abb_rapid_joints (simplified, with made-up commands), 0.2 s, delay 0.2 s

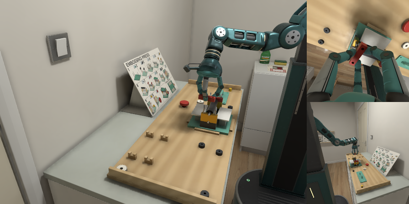R joints 69 32 65 35 -79 115, 316 -453 170, -1 -1 -100, -100 10 1, 26, tips 0 -14 154, 22 12 153, -22 13 153. Torso joints 841. Base. Camera 1168 -317 528, -83 -37 -42, -40 92 -1
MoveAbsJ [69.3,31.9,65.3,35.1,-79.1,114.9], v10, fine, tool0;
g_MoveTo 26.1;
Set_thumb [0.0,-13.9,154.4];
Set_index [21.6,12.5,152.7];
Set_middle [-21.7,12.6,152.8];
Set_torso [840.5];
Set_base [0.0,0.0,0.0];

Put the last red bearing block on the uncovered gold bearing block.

MoveAbsJ [68.4,30.0,66.2,36.4,-81.2,111.0], v40, fine, tool0;
g_MoveTo 11.5;
Set_thumb [0.0,10.4,140.2];
Set_index [13.2,7.8,149.3];
Set_middle [-13.6,7.8,149.8];
Set_base [-0.1,0.0,0.0];
